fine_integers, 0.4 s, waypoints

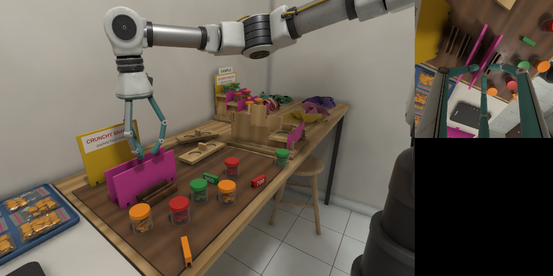R 547 130 137, 0 1 -100, -100 0 0, 28, tips 0 -20 200, 18 10 199, -17 10 200. Base. Camera 73 414 370, 62 -70 -36, -76 -65 -6
54663,12963,13690,-22212,22137,23,2776,0,-2042,19964,1774,995,19926,-1742,999,19951,0,0,0

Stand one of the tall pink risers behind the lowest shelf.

54573,12944,11716,-22200,22142,-81,2769,0,-2037,19967,1771,983,19932,-1737,988,19956,-2,14,-1
